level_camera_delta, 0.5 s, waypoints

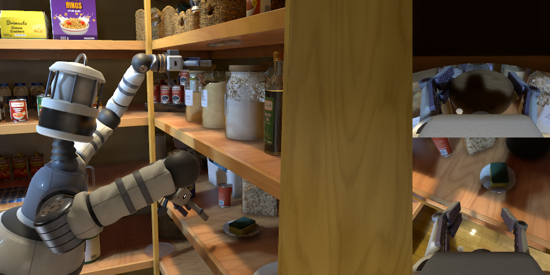R -41 495 1231, 49 74 46, 68 0 -73, 82. L -8 -2 1444, 94 1 35, 35 0 -94, 104. Camera 1386, 0 19 98, 100 1 0

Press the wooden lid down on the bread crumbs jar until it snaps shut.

R500500500 L561500521500500499490
